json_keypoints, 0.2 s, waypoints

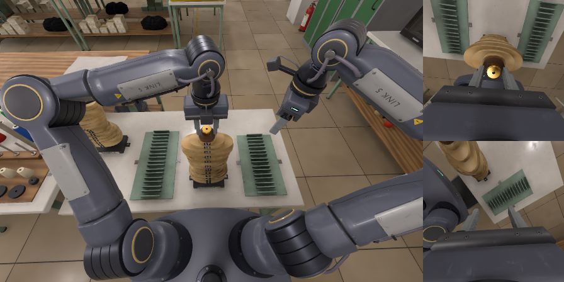R 359 -208 419, 7 14 -99, 88 -47 0, 66. L 360 1 384, 0 0 -100, 2 -100 0, 41. Base. Camera 44 -3 789, 56 -2 -83, -3 -100 0
{"right": {"points": [350.0, -224.3, 538.1, 320.8, -187.7, 419.6, 396.2, -228.1, 419.4]}, "left": {"points": [359.9, 0.4, 503.9, 360.3, -29.7, 383.8, 358.9, 31.6, 384.1]}, "base": [0.0, 0.0, 0.000]}

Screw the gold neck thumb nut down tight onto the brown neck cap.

{"right": {"points": [350.1, -224.2, 538.2, 320.9, -187.6, 419.7, 396.4, -227.9, 419.6]}, "left": {"points": [360.1, 1.0, 504.4, 374.5, -25.8, 384.4, 344.5, 27.6, 384.5]}}
